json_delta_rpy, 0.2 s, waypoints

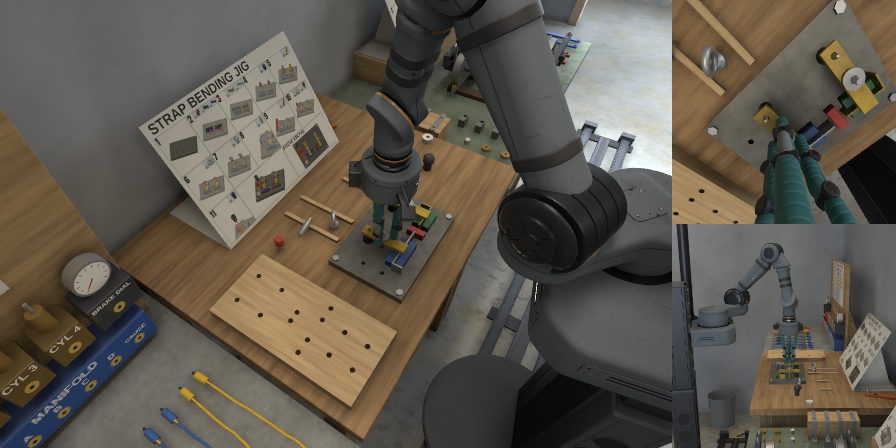R 415 -36 62, 0 0 -100, -21 -98 0, 24. Base. Camera 298 487 741, 25 -58 -77, -93 -37 -2

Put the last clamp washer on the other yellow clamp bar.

{"arm": {"position": {"x": 0.1, "y": 0.0, "z": 0.0}, "grip": 0.30}, "base": {"forward": 0.0, "left": -0.1, "turn_left": 0.0}}
